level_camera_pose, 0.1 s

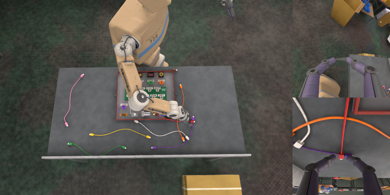R 291 1406 339, 50 87 -1, 3 -1 100, 26, tips 0 -22 146, 0 21 147. L 559 1155 978, 51 80 -31, 9 -41 -91, 27, tips 0 22 146, 0 -22 146. Base. Camera 1437, 0 94 34, 100 0 0
R573851335550587499503499600026t500500500i500500500 L640789495551580469509459409027t500500500i500500500 B500500500

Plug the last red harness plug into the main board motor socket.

R573854335550587499503500600026
